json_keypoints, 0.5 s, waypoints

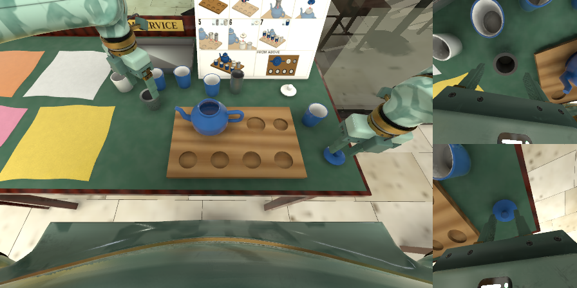R 352 -345 865, -1 0 -100, -18 -98 0, 38. L 539 218 911, -1 1 -100, -57 -82 0, 83. Base. Head 0 63. Camera 164 0 1269, 45 0 -89, 0 -100 0
{"right": {"points": [353.4, -345.6, 985.2, 357.3, -316.7, 865.2, 346.9, -373.9, 865.2]}, "left": {"points": [539.6, 216.4, 1031.0, 508.9, 175.4, 910.9, 568.1, 260.1, 911.3]}, "base": [0.0, 0.0, 0.000], "head": [-0.001, 1.099]}

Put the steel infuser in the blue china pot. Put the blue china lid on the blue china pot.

{"right": {"points": [353.0, -345.3, 968.2, 356.9, -316.4, 848.2, 346.5, -373.6, 848.2]}, "left": {"points": [542.4, 213.5, 997.7, 512.0, 172.5, 877.5, 571.2, 257.2, 878.0]}}
